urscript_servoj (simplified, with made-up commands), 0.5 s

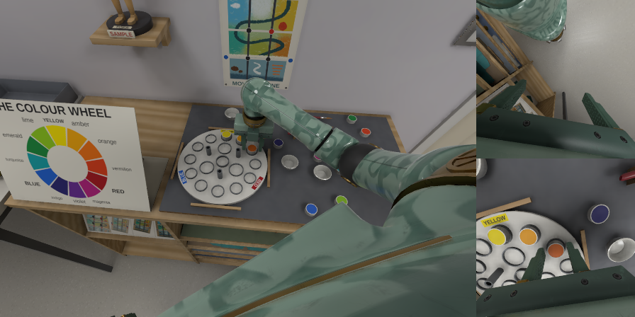R joints 30 30 -26 89 82 -126 -76, 464 -296 867, -1 1 -100, -61 -79 0, 42. L joints -24 14 -5 108 36 -86 43, 223 275 706, 10 -2 -99, -16 99 -4, 110. Torso joints 402. Base. Head -30 55. Camera 107 -36 1428, 50 -29 -82, -50 -87 0
right: servoj([0.5289, 0.5251, -0.4467, 1.5513, 1.4336, -2.1953, -1.3332])
right: rq_move(157)
left: servoj([-0.4191, 0.2492, -0.0813, 1.8774, 0.6212, -1.4933, 0.7501])
left: rq_move(0)
set_torso([0.402])
set_base([0.000, 0.000, 0.0000])
set_head([-0.5250, 0.9611])

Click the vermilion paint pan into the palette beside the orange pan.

right: servoj([0.5210, 0.5610, -0.4130, 1.6151, 1.5063, -2.2595, -1.2877])
left: servoj([-0.4196, 0.2491, -0.0814, 1.8783, 0.6206, -1.4934, 0.7503])
set_base([0.000, 0.000, -0.0002])
set_head([-0.5232, 0.9609])
